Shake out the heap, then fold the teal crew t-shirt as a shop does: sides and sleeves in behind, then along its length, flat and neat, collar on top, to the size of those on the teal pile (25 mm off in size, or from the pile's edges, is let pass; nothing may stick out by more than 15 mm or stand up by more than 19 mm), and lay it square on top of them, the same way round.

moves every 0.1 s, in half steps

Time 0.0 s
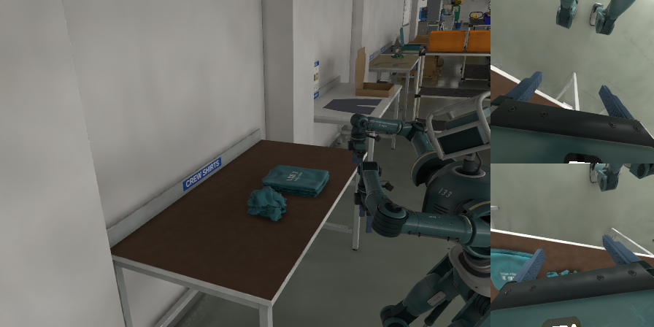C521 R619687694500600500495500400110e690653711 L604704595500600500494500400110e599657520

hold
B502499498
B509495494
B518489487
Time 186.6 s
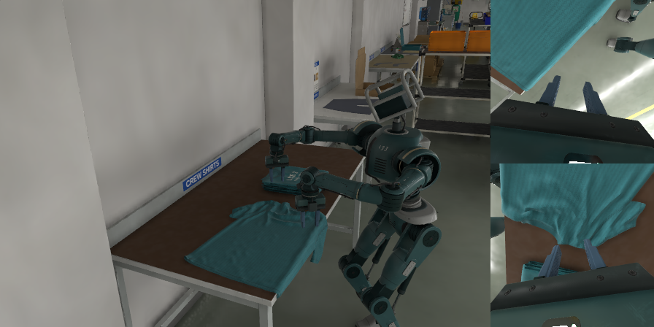C521 R530717728500600500400500490044e576675786 L555717616500600500600500510045e620669580

L491498481500506500500
hold
hold
hold
hold
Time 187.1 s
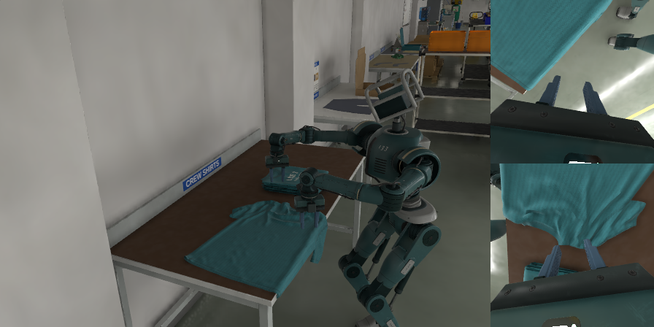C521 R530716728500600500400500491044e575675786 L554716616500600500600500509045e620669580

B501501499
R500500500 B502504495
B505508489
B507513483
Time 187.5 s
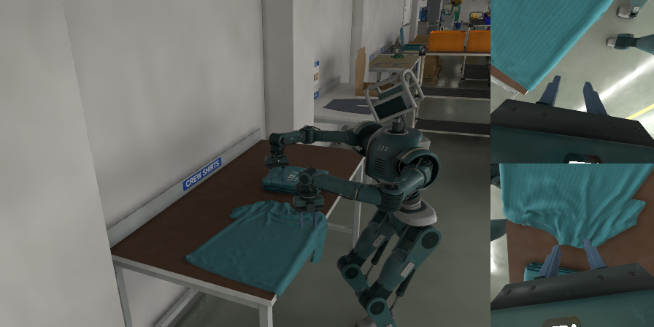C521 R530716728500600500400500493044e576675785 L552716616500600500600500507045e618669579

B510517478
B512520473
B515524468
B517527463
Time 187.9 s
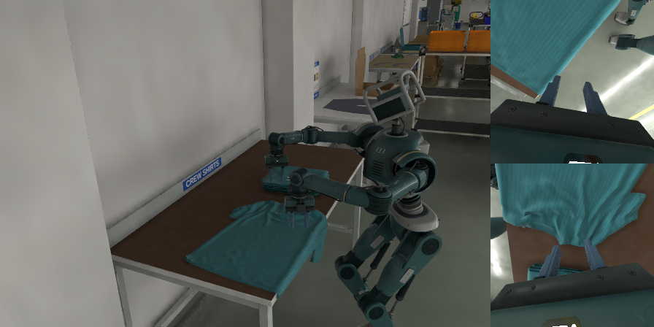C521 R529716730500600500400500500044e580675783 L543716616500600500600500499045e605669574

B519530459
B520532457
B522534454
B523536451
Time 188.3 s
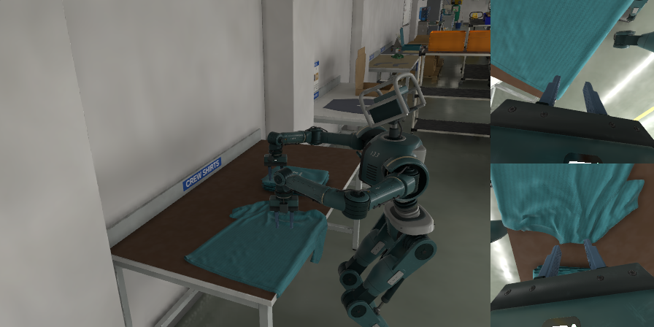C521 R528716732500600500401500513044e585675779 L528716618500600500599500487045e584669568

B524537449
B524538449
B524538449
B523537450
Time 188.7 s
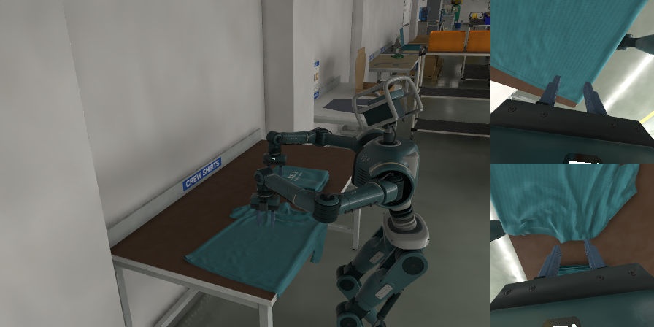C521 R528716735500600500404500528044e591675773 L509716622500600500596500472045e558669565

B523536451
B522535453
B521533454
B520531457
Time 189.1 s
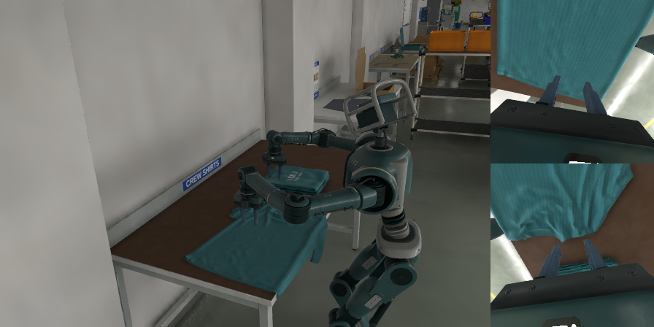C521 R528716739500600500409500541044e596675767 L494716629500600500591500458045e533669566

B518529461
B516526466
B513522470
B511518475
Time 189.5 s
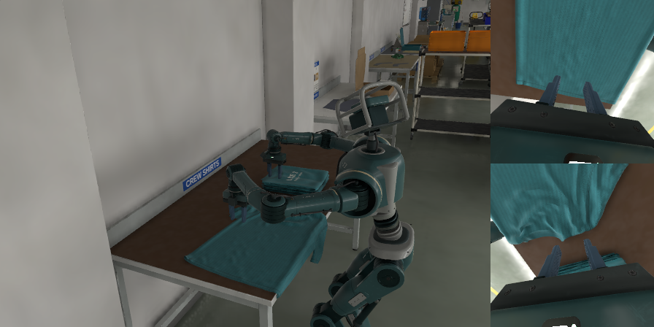C521 R528716741500600500414500551044e599675762 L482716636500600500586500449045e515669569

B509515480
B507511486
B504506492
B502503497
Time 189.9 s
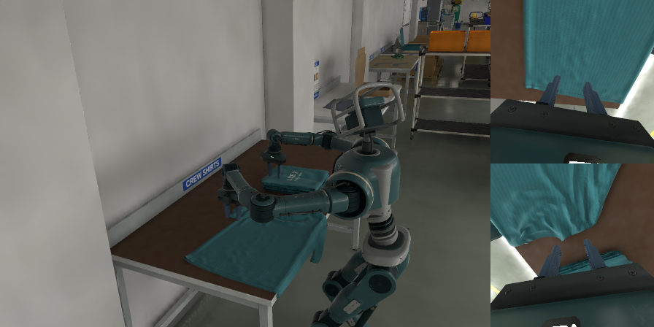C521 R528717742500600500416500555044e600675760 L478717639500600500584500445045e507669570

B505506500
B512513500
B520521500
B525528500
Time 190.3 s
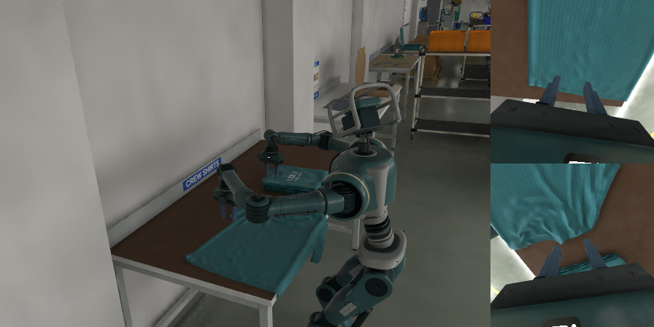C521 R522716740500600500416500555044e594675757 L472716637500600500584500445045e501669568

B528531500
B528531500
B527529500
B522524500
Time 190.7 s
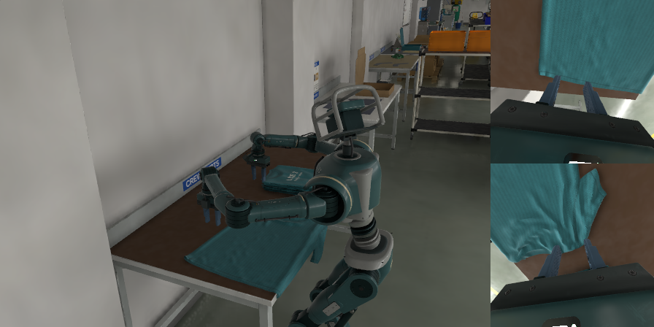C521 R505717733500600500416500555044e577675751 L455716630500600500584500445045e485669561

B515517500
B507508500
L504498501
hold
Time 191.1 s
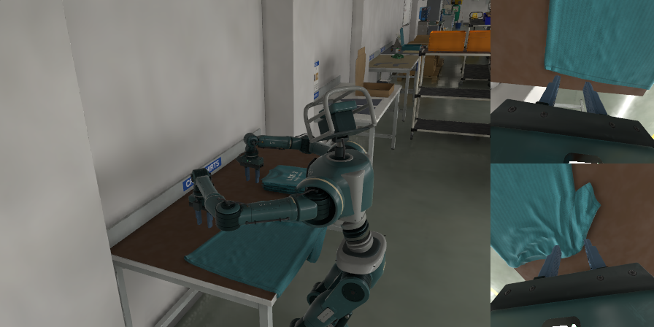C521 R500717731500600500416500555044e571675749 L449716628500600500584500445045e479669559

hold
hold
hold
hold
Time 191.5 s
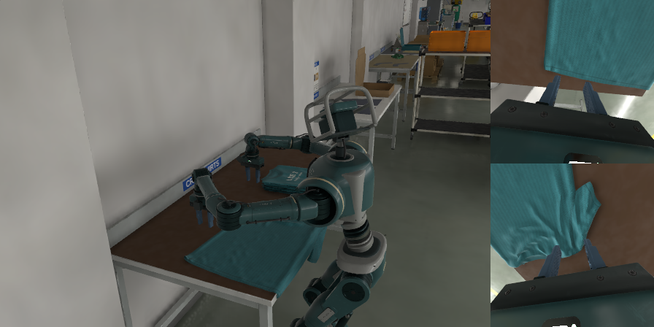C521 R500716731500600500416500555044e572675749 L450716628500600500584500445045e479669559

hold
hold
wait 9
R496504501 L497504501
R476528503 L479530506
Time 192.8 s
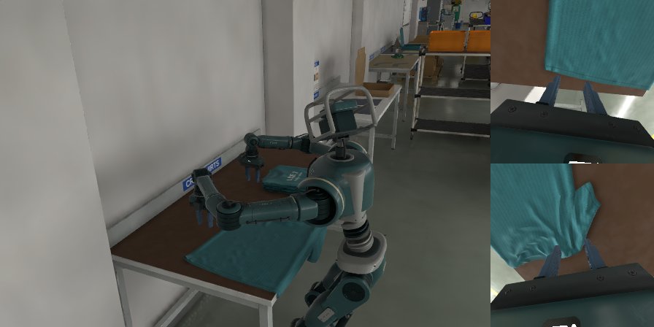C521 R500717731500600500416500555044e571675749 L450717628500600500584500445045e479669559

R452556506 L461556511
R439570508 L450570512
R439572508 L450570514
R441570509499502502500 L452570512
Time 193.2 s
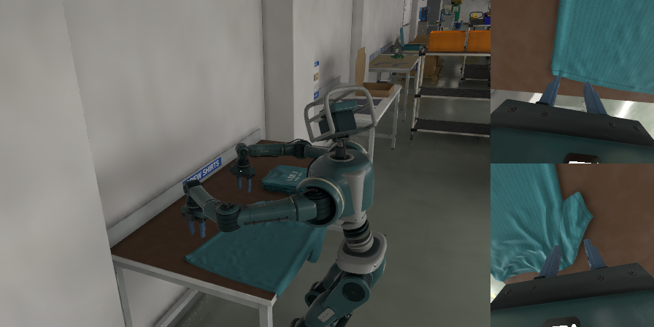C521 R487732733501600500416500555044e563680743 L439732631501600500584499445045e478675566

R438570510 L452570512
R436570509 L450570514
R441568507 L452568512
R465556506 L470556507
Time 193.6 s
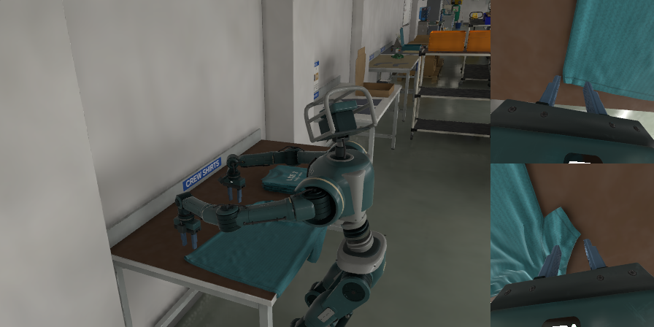C521 R475746734500600500417500555044e551685732 L429746634501600500584499445045e478681576

R487542502 L491542503
R497536501 L499534502
R499532502 L500532500
R499520502 L498520499
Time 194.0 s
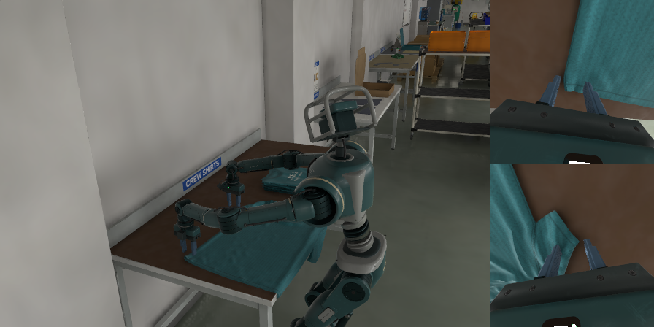C521 R475754735500600500417500555044e549688729 L429754634500600500584500445045e479685579

R500508500
L500500500
hold
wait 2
R500498500 L502500501
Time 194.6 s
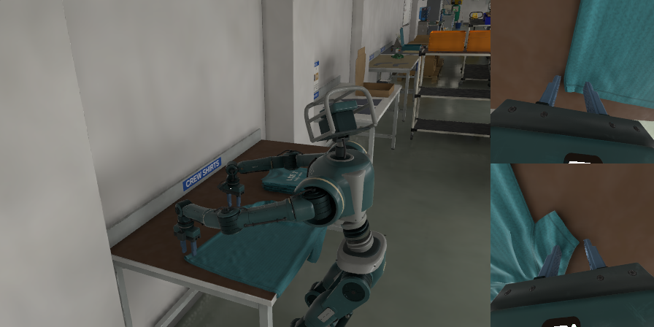C521 R475754735500600500417500555044e549689729 L429754634500600500584500445045e479685579

R502498501
hold
hold
hold
R500506500 L500506500
